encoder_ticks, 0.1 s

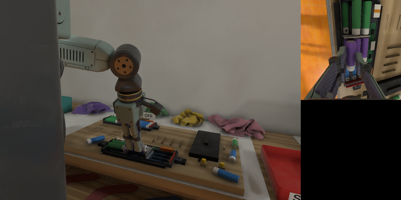R joints -67 107 81 141 89 76 19, 599 -38 73, 31 -3 -95, 95 -9 31, 17. Torso joints 618. Base. Camera 66 -214 316, 95 25 -20, 26 -96 5
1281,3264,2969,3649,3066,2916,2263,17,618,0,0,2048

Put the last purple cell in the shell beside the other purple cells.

1283,3263,2976,3650,3072,2915,2254,10,618,0,0,2048
